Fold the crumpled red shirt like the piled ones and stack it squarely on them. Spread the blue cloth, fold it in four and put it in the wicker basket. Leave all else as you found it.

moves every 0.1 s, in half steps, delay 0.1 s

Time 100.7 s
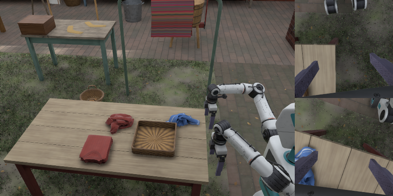C537 R596796570500600500502500400128e669741582 L581775463500600500502500400128e622721402

hold
L496490499501504507500
L490474498503510519500
L486462497505516526500
L484460496506516528500
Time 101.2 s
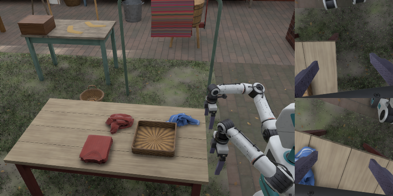C537 R596796570500600500502500400128e669741582 L579769463486599503493503400128e625717397

L484460496506516528500
L484460496506516528500
L486460497507516526500e528476464
L486460497507516526500
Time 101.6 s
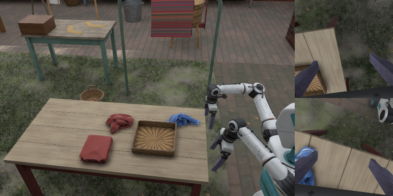C537 R596796570500600500502500400128e669741582 L576760462466593511480504402128e630712389

L484458496504516527500
L486458497504516527500
L486458499507516526500
L487458499507516526500
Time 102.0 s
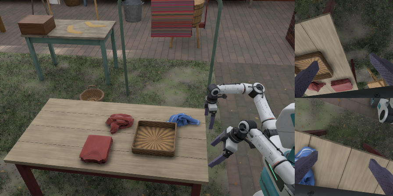C537 R596796570500600500502500400128e669741582 L572751461449584520467503406128e634709381

L488458497506516528500
L488458497506514528500e524492462
L490468498505510519500
hold
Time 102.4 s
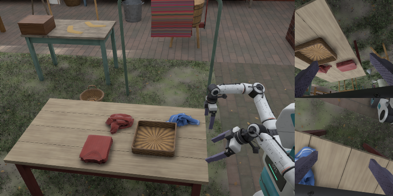C537 R596796570500600500502500400128e669741582 L570743461438573529458500409128e639708373

L498500499499502502500
L500502500
hold
L502506479499496493500
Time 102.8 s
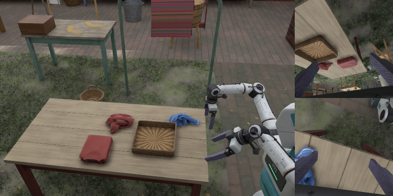C537 R596796570500600500502500400128e669741582 L570744460438573528458500409128e639708373

L504516446498490484500
L507524423497488480500
L509526418496488479500e507512462
L509524418494488478500e508510464
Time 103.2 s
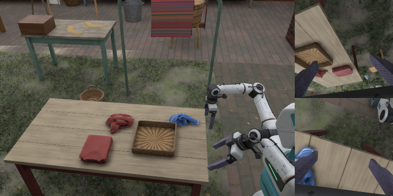C537 R596796569500600500502500400128e669741582 L572748446446581522465503406128e639711365

L510522420494488478500e504512467
L509524419496486477500e503514467
L509524419496486479500e502514468
L510522420494488478500e503514471
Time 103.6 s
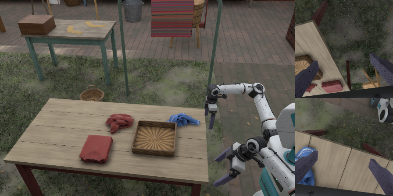C537 R596796570500600500502500400128e669741582 L574753428459590515475505403128e640714357

L510524420494488478500e502516473
L509522419496488479500e502516475
L509522419496486479500
L510522420494486478500
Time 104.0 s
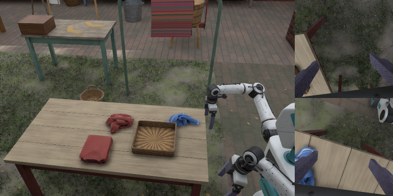C537 R596796570500600500502500400128e669741582 L576759408475596508487504401128e640717351

L510522422494488478500
L510522422496488479500
L510520420496488479500e502512484
L510520420494488478500e501510486
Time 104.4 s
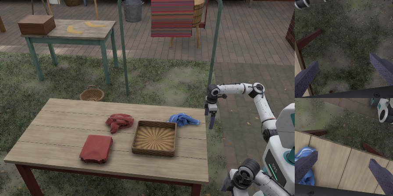C537 R596796570500600500502500400128e669741582 L578763393489599503495503400128e640721346

L512520423494488478500e497514486
L508516443496490483500e497512490
L503506475
L501500496
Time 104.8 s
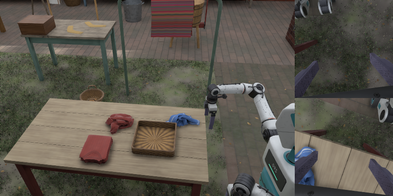C537 R596796570500600500502500400128e669741582 L580766381500600501502501400128e640724344

hold
hold
hold
hold
R502502501497502501500
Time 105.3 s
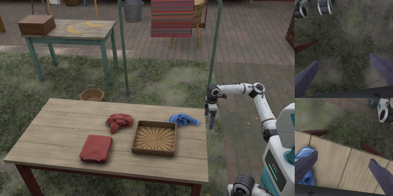C537 R596796570500600500502500400128e669741582 L579766381500600500502500400128e640724344

R501504503495504502500
R501504503492506503500
R501504503491506505500e512514507
R500508500490506504500
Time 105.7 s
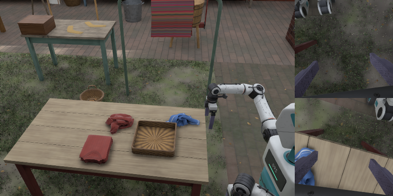C537 R596797570497600495498495400128e671745583 L579766381500600500502500400128e640724344

R499510497487506506500e512522509
R496510499484508507500e513528510
R495510496484508507500e511534511
R495512491483508506500e509536510
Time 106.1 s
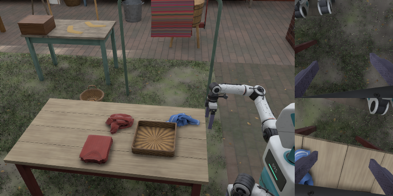C537 R595799569492598484493483402128e674751586 L580766381500600500502500400128e640724344

R491514486480508507500e509542510
R487514480478506506500
R481514473478504506500
R477514465477504508500e493552508
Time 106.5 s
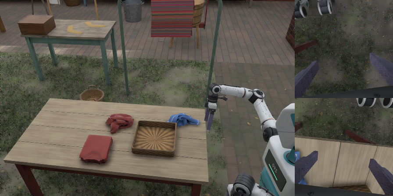C537 R592803564485593467489465407128e674760588 L579766381500600500502500400128e640724344

R472510457475502509500e484556507
R466506450475498507500 L500500500
R465502443475496507500e470552499
R460496432475494507500e467538497
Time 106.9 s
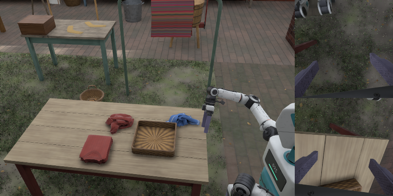C537 R584804552480584449493447415128e669773588 L579766381500600500502500400128e640724344

R460488423476492506500e455534493
R460484417479490504500e446528489
R467484416482486501500e441524485
R476482415486484499500e442512483
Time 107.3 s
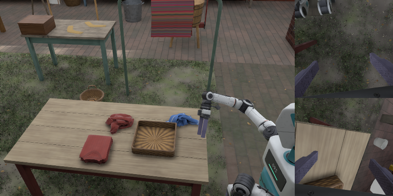C537 R576801534484575436502435424128e657780586 L579766381500600500502500400128e640724344

R484484416489484496500e443502481
R490484418494482493500e442494479
R495484421497480492500e439486475
R498480424501480492500e441474474
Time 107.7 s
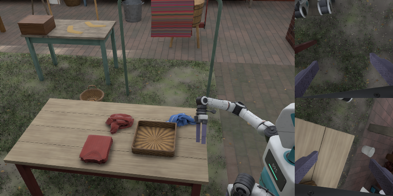C537 R574797518496573432508432427128e644779581 L579766381500600500502500400128e640724344

R500478429507482492500e441466470
R503476434511484494500e447458470 Le503494497
R505476439513484494500e454448469 Le504496500
R506476448517486496500e458444466
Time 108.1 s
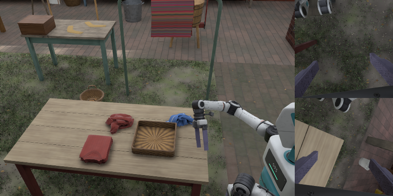C537 R575792502511579439515438423128e632769574 L579766381500600500502500400128e640723344

R504474457519490497500e468440468
R505474465520492499500e476434469
R506476474523494501500e481430467
R507476483526496500500e488430465
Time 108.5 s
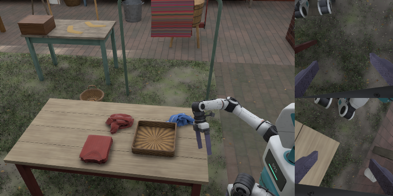C537 R576787495514587452519450416128e625755566 L580766381500600500502500400128e640723344

R504474491525500502500e494430465
R501472496525502503500e502432468
R501472503525504503500e506434468
R501472509524506505500e512438470
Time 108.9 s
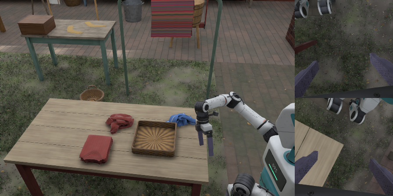C537 R577780495512595472518470406128e625739559 L579766381500600500502500400128e640723344

R499472513522508504500e516442472
R500470515522510504500e518444471
R500470517519510506500e521450474
R500472517517510507500e522456477
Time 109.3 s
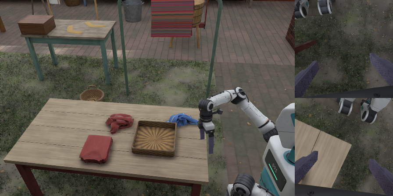C537 R577774498507599486512485402128e629727553 L579766381500600500502500400128e640723344

R501472518515510506500e523460479
R501474518515508506500e521464480
R500476517513508505500e517470483
R500480515509508504500e516476487
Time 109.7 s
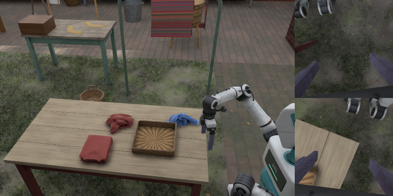C537 R577769501502600495506495400128e634719548 L580766381500600500502500400128e640723344

R502484512507506503500e515482489
R501488509506504502500e512486492
R500492506504504501500
R499496502
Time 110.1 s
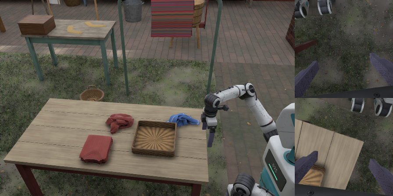C537 R577766504501600500502500400128e636716546 L580766381500600500502500400128e640723344

hold
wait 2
B500500499
B500500496
B500500490
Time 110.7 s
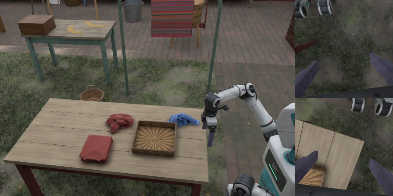C537 R577766504501600500502500400128e636716547 L579766381500600500502500400128e640723344

B500500483
B500500477
R501500503 L499500502 B500500471
B500500465
